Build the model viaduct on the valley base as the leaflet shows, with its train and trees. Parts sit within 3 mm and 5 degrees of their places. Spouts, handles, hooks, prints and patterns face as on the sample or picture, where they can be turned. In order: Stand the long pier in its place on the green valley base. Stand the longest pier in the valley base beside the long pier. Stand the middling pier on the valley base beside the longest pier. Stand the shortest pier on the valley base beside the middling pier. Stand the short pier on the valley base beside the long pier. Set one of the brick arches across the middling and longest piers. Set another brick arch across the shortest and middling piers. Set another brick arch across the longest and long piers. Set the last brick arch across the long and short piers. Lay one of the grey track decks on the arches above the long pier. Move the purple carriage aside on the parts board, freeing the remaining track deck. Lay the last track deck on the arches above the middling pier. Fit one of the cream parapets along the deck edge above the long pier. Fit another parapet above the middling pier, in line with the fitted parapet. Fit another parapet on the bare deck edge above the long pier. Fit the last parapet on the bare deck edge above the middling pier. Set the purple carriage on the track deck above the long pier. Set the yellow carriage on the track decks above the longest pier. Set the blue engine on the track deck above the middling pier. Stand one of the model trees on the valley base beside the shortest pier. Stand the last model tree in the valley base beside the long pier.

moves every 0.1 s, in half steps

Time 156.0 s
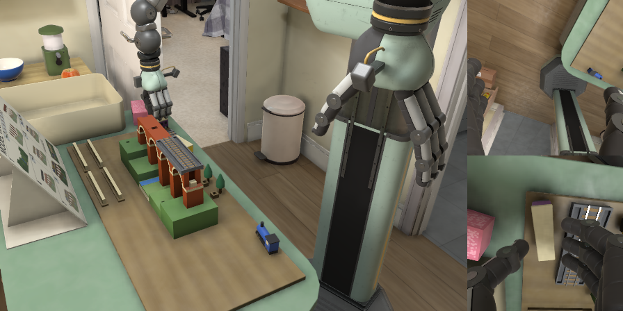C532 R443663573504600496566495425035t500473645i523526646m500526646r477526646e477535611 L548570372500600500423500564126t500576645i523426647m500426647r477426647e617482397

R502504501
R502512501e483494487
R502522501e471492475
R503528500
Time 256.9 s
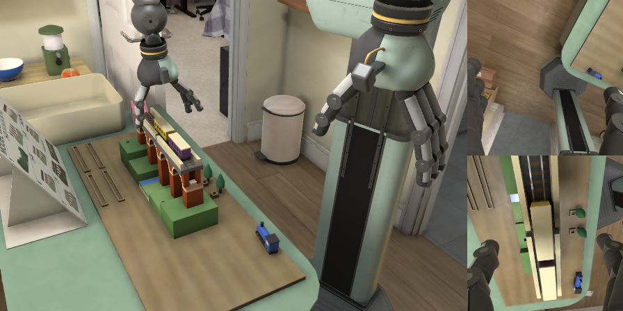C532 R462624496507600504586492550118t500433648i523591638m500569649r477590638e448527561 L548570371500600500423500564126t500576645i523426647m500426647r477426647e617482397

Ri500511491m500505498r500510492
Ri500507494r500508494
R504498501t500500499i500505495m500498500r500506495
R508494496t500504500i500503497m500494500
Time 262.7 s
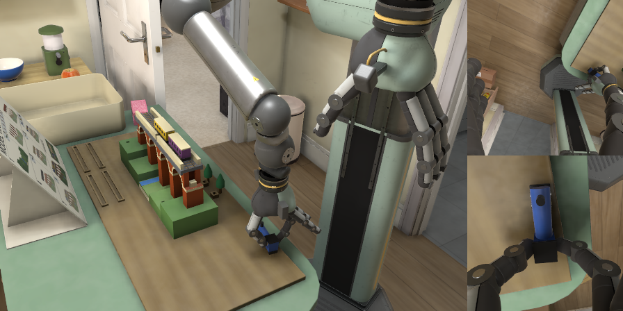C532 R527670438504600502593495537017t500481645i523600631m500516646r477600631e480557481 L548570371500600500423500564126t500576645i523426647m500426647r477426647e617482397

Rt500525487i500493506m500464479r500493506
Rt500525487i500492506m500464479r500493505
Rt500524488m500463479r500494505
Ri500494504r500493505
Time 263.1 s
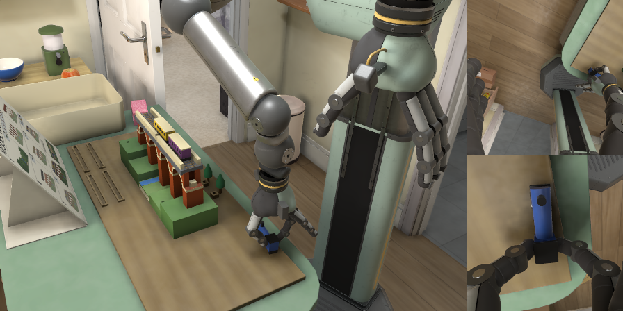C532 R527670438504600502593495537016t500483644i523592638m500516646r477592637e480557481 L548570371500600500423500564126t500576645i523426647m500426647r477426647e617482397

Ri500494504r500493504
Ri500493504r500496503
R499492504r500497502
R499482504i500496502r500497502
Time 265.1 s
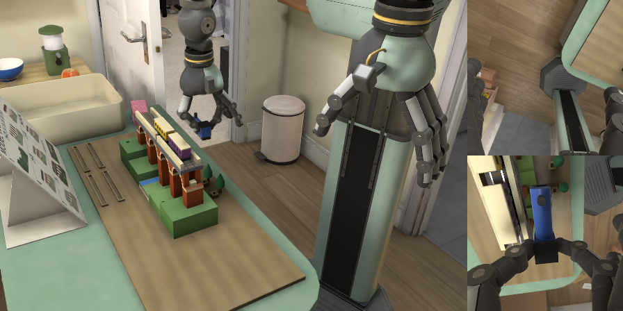C532 R486620479505600503589494545016t500483644i523577645m500516646r477578645e448519531 L548570371500600500423500564126t500576645i523426647m500426647r477426647e617482397

R427480575503494500500
R424482576502494501500
R426488577502496501500
R428492574502496501500
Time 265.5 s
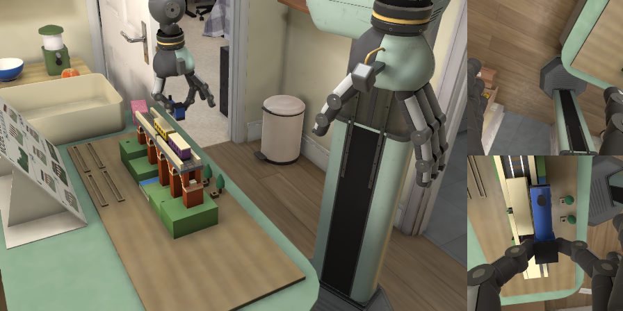C532 R470617495505600504587494549016t500483644i523577645m500516646r477578645e447520556 L548570371500600500423500564126t500576645i523426647m500426647r477426647e617482397

R431496571502496501500
R439500564502496501500
R449504554
R459508544502498501500
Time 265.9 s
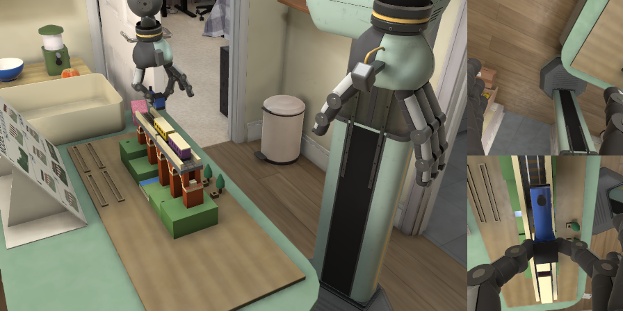C532 R457618508505600504586493551016t500483644i523577645m500516646r477578645e451524573 L548570372500600500423500564126t500576645i523426647m500426647r477426647e617482397

R473522529
R486536515
R496540505
R502534501
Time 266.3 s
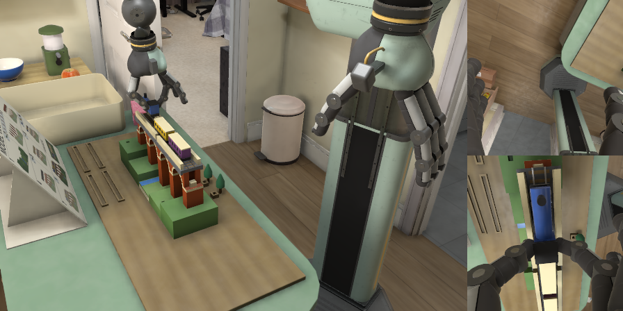C532 R453626511505600505586493551016t500483644i523577645m500516646r477578645e452527576 L548570371500600500423500564126t500576645i523426647m500426647r477426647e617482397

R504526501
R504514501
hold
R503498500
R503498500
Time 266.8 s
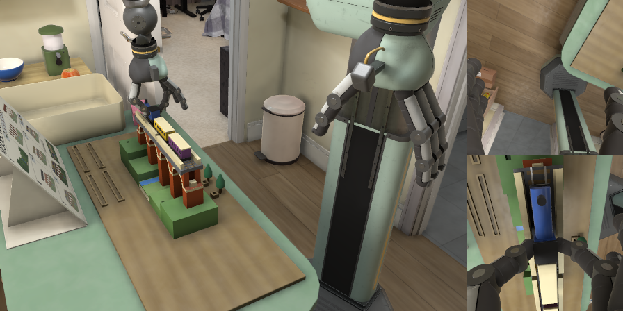C532 R454629511505600505586493551016t500483644i523577645m500516646r477578645e451528575 L548570372500600500423500564126t500576645i523426647m500426647r477426647e617482397

hold
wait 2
R503498500
R506498499
hold
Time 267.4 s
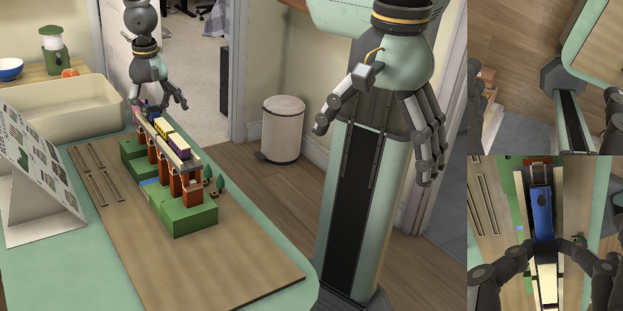C532 R454629510505600505586493551016t500483644i523577645m500516646r477578645e451528574 L548570371500600500423500564126t500576645i523426647m500426647r477426647e617482397

hold
hold
R503502500
R503504500499500502500
R502506501
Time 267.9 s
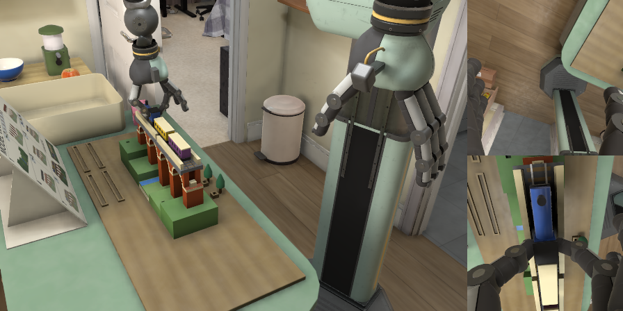C532 R454630510504600504586494551016t500483644i523577645m500516646r477578645e451528574 L548570371500600500423500564126t500576645i523426647m500426647r477426647e617482397

R503506502
R503506502
R503506500
hold
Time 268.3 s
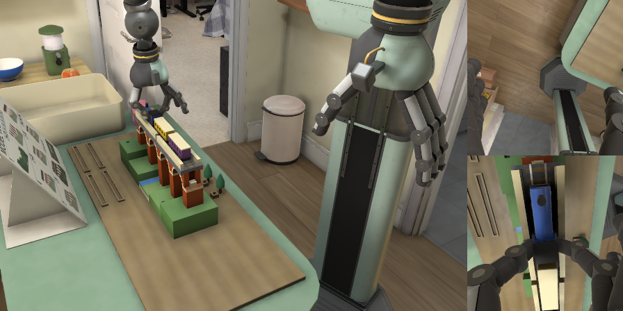C532 R454632510504600504586494551016t500483644i523577645m500516646r477578645e451529574 L548570371500600500423500564126t500576645i523426647m500426647r477426647e617482397

hold
R502498501
hold
Rt500518492m500470485
Rt500506498m500489496
Rt500499500m500500501
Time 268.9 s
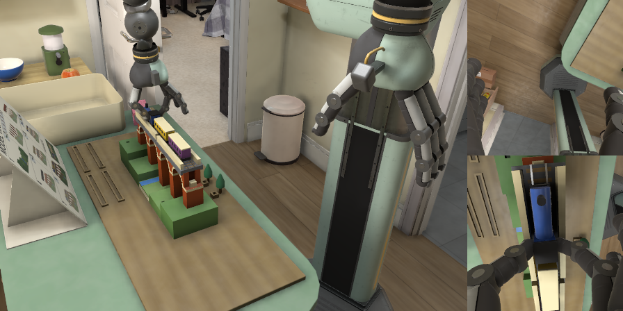C532 R454632510504600504586494551018t500482644i523577645m500517646r477578645e451529574 L548570371500600500423500564126t500576645i523426647m500426647r477426647e617482397

Rm500501500
hold
Rt500500499m500500499
Rt500497499m500502499
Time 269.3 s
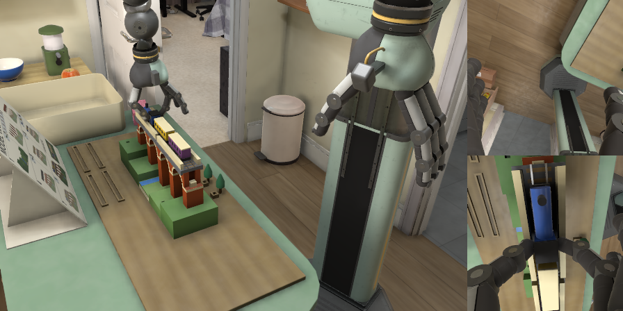C532 R454632510504600504586494551021t500480644i523577645m500519646r477578645e451529574 L548570371500600500423500564126t500576645i523426647m500426647r477426647e617482397

Rt500493500i500508496m500506500r500508496
Rt500492501i500514492m500507500r500516491
Rt500495501i500514492m500505500r500517490
Ri500513492m500502500r500516490
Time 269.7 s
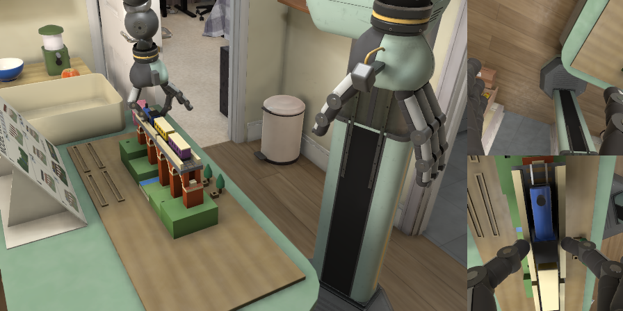C532 R454632510504600504586494551034t500474645i523590638m500525646r477593637e451529574 L548570371500600500423500564126t500576645i523426647m500426647r477426647e617482397

R504488501i500510493r500510493
R504478501i500508494r500507495
R502462501i500507495
R506452499i500505496
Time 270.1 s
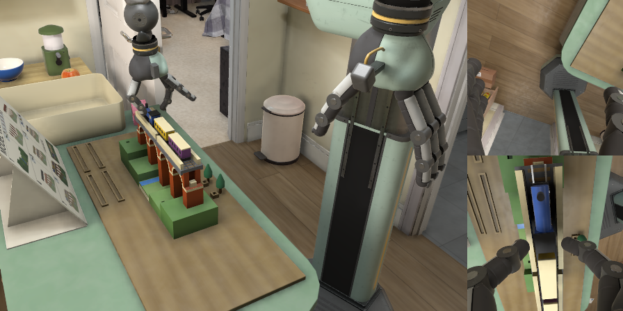C532 R454626510504600504586494551034t500474645i523601630m500526646r477601631e452528575 L548570371500600500423500564126t500576645i523426647m500426647r477426647e617482397

R524460491498500499500r500502498
R546474482495500496500e499486489
R569486472491500496500
R585494462488500493500
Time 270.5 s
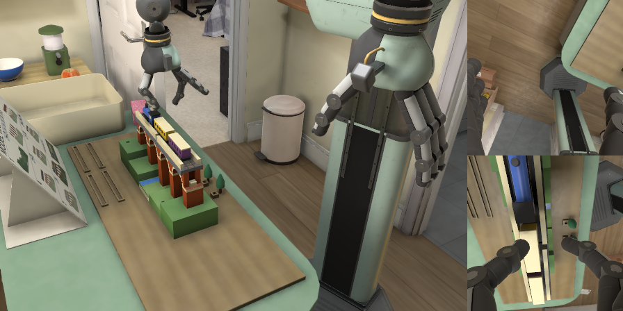C532 R465621505507600499586495551034t500474645i523602629m500526646r477601631e452526575 L548570371500600500423500564126t500576645i523426647m500426647r477426647e617482397

R594508459484500491500
R593524461484500491500
R590542461484500491500
R581558466486500492500
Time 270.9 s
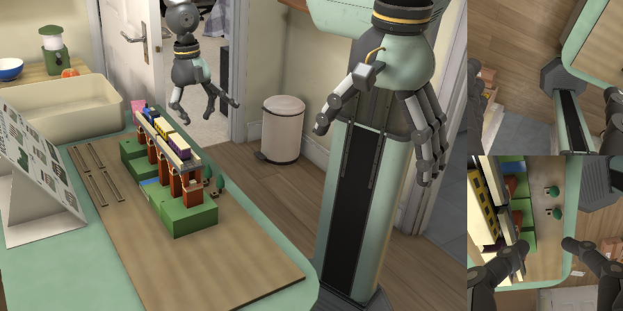C532 R485628496513598488585495552034t500473645i523602629m500525646r477601631e450528569 L548570371500600500423500564126t500576645i523426647m500426647r477426647e617482397

R570574471488500493500e488530450
R559584475490500493500e488538450
R542584482494500495500e491540453
R527580491496500499500e496544462
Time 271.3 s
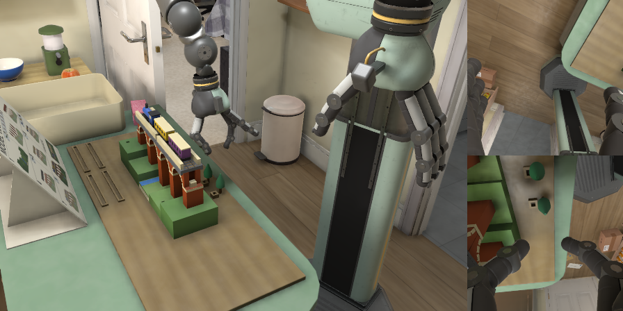C532 R496645491517597483585494552034t500473645i523602629m500526646r477601631e447536558 L548570371500600500423500564126t500576645i523426647m500426647r477426647e617482397

R514566495497500500500e502548481
R507552500e504542491
R503536502e501526498
R502520501
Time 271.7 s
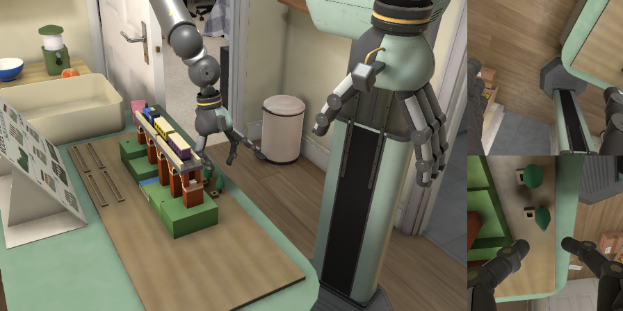C532 R497656491517597482585494552034t500473645i523602629m500526646r477601631e448544555 L548570371500600500423500564126t500576645i523426647m500426647r477426647e617482397

R502508501
R502502501
hold
R502498501
R502498501
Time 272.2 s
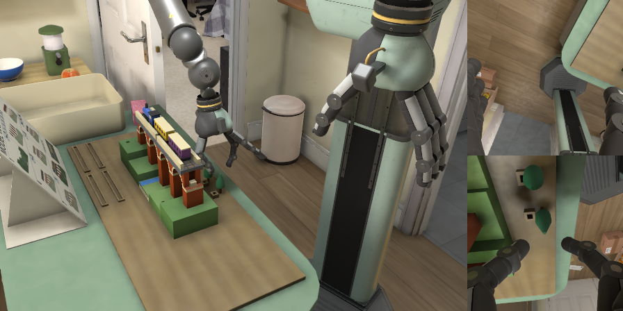C532 R497657491517597482585494552034t500473645i523602629m500526646r477601631e448545555 L548570371500600500423500564126t500576645i523426647m500426647r477426647e617482397

R502504501
R502514501
R503530502
R502542501
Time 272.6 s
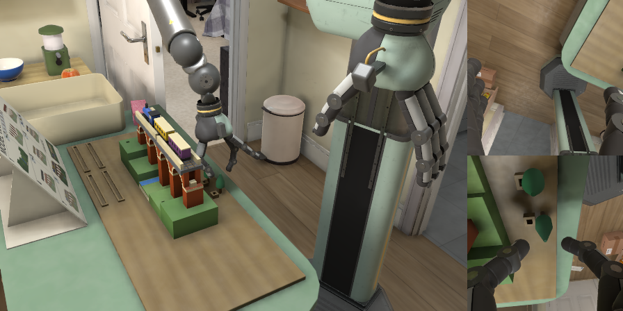C532 R497661491517597482585494552034t500473645i523602629m500526646r477601631e448547554 L548570371500600500423500564126t500576645i523426647m500426647r477426647e617482397

R502544501
R502538501
R502528501
R502516501
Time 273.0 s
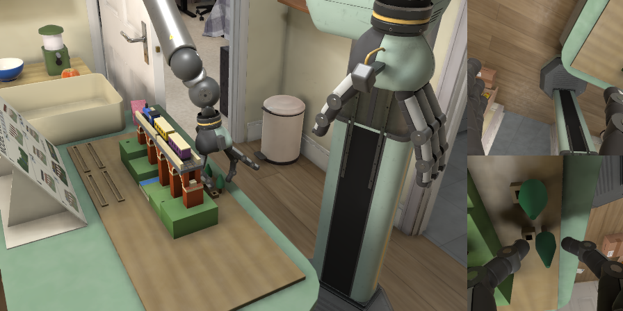C532 R497669491517597482585494552034t500473645i523602629m500526646r477601631e449552552 L548570371500600500423500564126t500576645i523426647m500426647r477426647e617482397

R502506501
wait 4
Rt500503500m500497500r500502498
Rt500505500m500496500
Rm500496500
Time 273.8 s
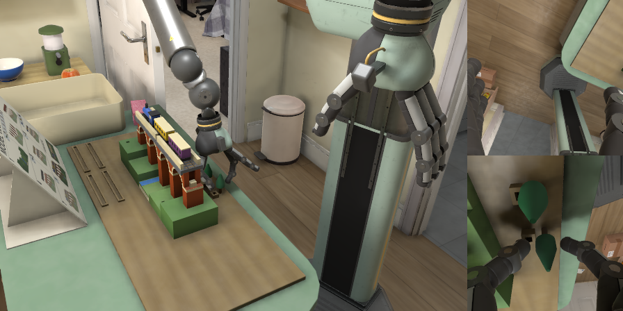C532 R497670491517597482585494552030t500475645i523602629m500523646r477600631e449552552 L548570371500600500423500564126t500576645i523426647m500426647r477426647e617482397

Rt500505500m500496500
Rt500505500m500496500
Rm500496500
Rt500505500m500496500
